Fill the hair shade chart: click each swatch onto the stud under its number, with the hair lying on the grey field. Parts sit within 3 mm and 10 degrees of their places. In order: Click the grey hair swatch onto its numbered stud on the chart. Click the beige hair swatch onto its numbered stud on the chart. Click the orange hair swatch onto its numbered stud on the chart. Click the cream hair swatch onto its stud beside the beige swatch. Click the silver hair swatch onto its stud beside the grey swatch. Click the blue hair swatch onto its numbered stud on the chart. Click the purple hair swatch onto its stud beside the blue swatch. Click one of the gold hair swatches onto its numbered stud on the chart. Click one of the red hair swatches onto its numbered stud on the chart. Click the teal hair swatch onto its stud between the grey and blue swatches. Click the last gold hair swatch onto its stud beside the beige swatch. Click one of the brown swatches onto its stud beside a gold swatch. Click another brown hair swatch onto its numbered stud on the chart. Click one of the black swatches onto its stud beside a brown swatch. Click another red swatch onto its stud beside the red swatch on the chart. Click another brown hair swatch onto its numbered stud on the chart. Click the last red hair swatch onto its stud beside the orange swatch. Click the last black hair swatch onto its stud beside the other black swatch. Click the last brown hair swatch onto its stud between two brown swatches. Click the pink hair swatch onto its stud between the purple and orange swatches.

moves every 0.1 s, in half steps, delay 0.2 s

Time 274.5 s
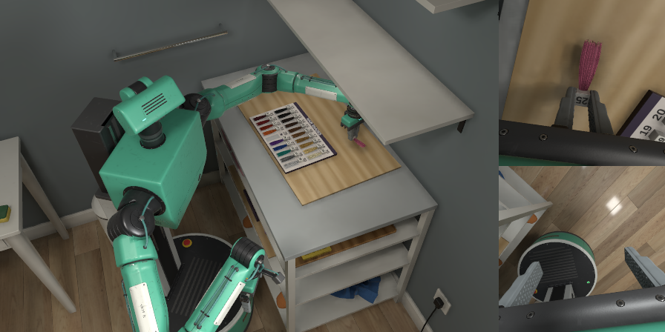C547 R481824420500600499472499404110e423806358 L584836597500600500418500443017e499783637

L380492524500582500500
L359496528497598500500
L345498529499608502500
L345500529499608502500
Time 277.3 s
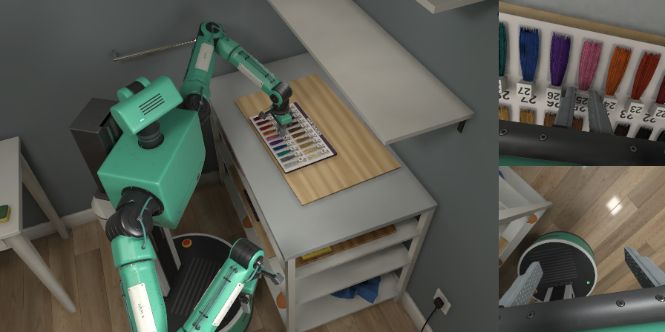C547 R481824420500600500472500404110e423806358 L511841610498600499461500592017e445749663

L497500500
L497494500
L498492499
hold
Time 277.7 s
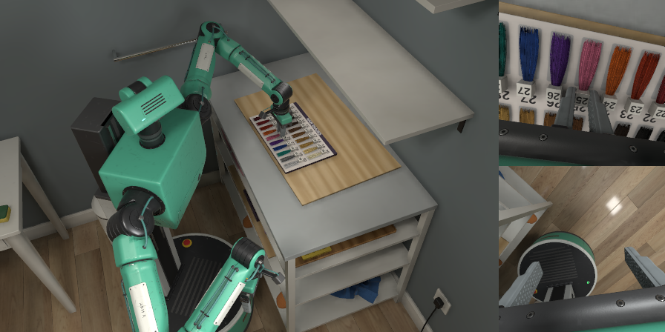C547 R481824420500600499472499404110e423806358 L511841610497600499461500592017e444749663

hold
hold
L498492499500500500510
L498492499500500500508
hold
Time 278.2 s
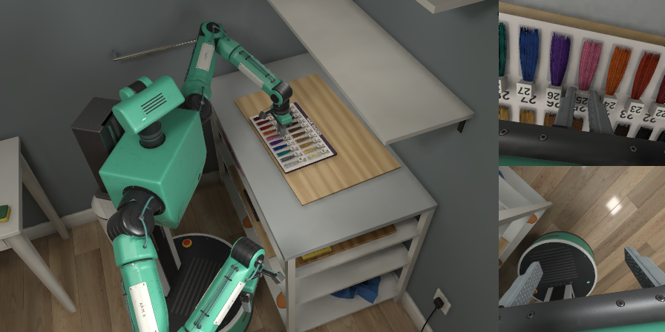C547 R481823420500600499472499404110e423806358 L511841610497600499461500592023e445749663

L497498500
L499496502
L497476500
L497450497
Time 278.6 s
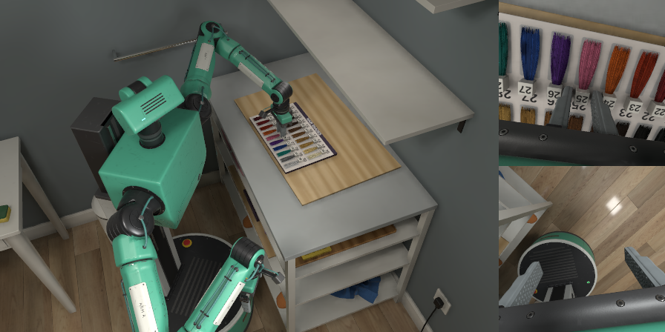C547 R481824420500600499472499404110e423806358 L511840611497600499461500592025e444749663

L499422492
L504406480e490506502
L513416451
L521438419501500498540
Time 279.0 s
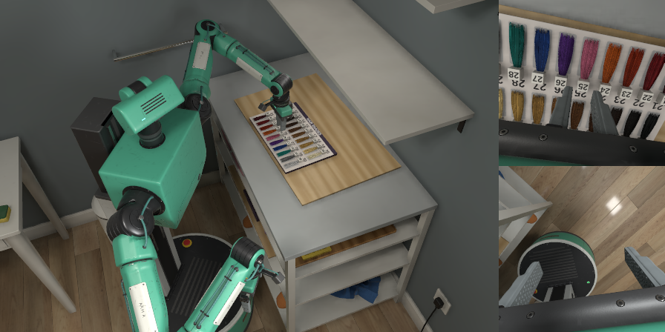C547 R481824420500600499472499404110e423806358 L512825609498600499461500592025e441747663

L533466386501500498540
L538488365500500500540
L539500355500500500540
L539500355500500497532
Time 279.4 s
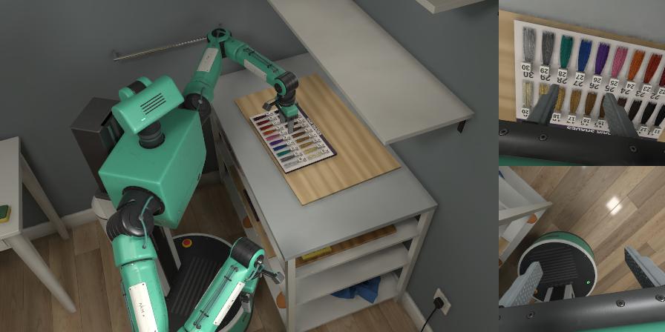C547 R481824420500600499472499404110e423806358 L519816586498600499461500592078e463762660

L539498358e649584404
L538498362e637568388
L532498378e610546394
L525498398500500497500e582518415
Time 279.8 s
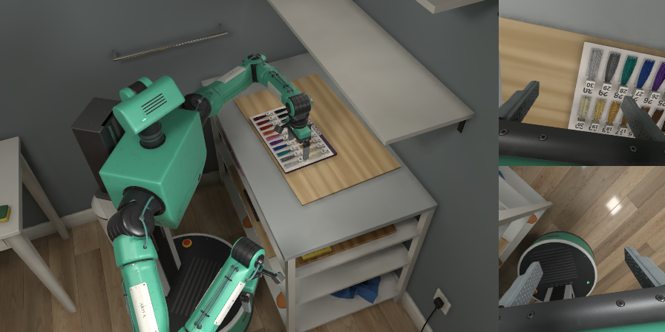C547 R481824420500600499472499404110e423806358 L528816556499600500461500592110e495781641

L515498439e549496445
L506498468e525498471
Le508498491
hold
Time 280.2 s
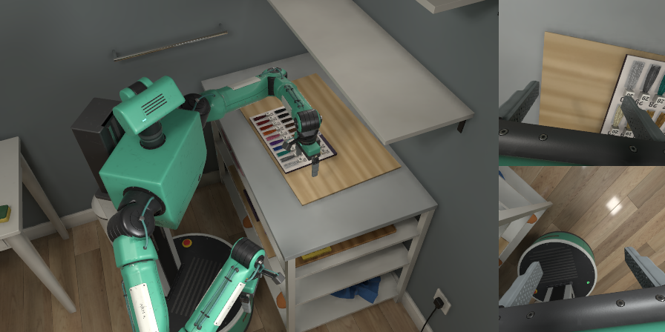C547 R481824420500600499472500404110e423806358 L532816541500600500461500592110e507783628

hold
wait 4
L499500502
hold
hold
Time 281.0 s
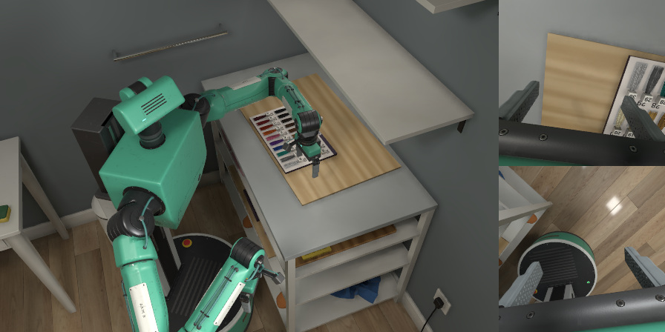C547 R481824420500600499472500404110e423806358 L532816541500600500461500592110e507783628

hold
hold
hold
hold
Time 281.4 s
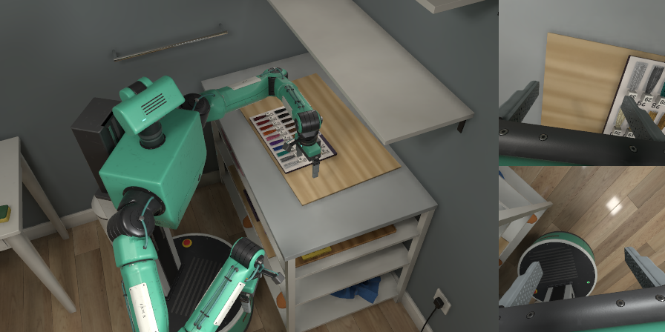C547 R481824420500600499472500404110e423806358 L532817541500600500461500592110e507783628

hold
hold
hold
hold
